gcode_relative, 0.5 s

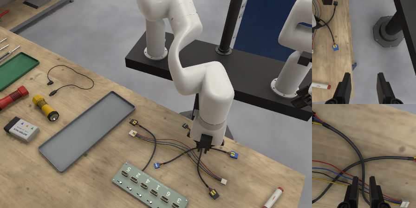R 588 70 57, 0 0 -100, -10 99 0, 15. L 449 290 257, -11 -41 -91, -97 26 0, 38. Camera 1029 89 785, -58 -25 -78, -39 92 0

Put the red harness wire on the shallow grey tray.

T1 G91 G1 X-0.5 Y0.3 Z-27.2 A0.0 B0.0 C1.3 S15.5
